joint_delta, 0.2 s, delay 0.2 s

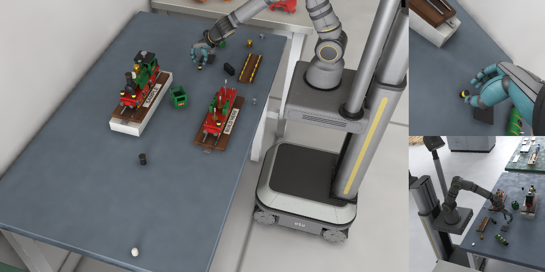R joints 5 22 20 108 -57 29 74, 542 71 43, 0 0 -100, 96 -28 0, 25, tips 12 21 105, 20 57 105, 5 58 105. Torso joints 465. Base. Camera 117 1343 1061, 21 -64 -74, -95 -30 -1

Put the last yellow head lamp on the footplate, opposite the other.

R477526473508453475556501t500500499i500500500m500500500 B500500500
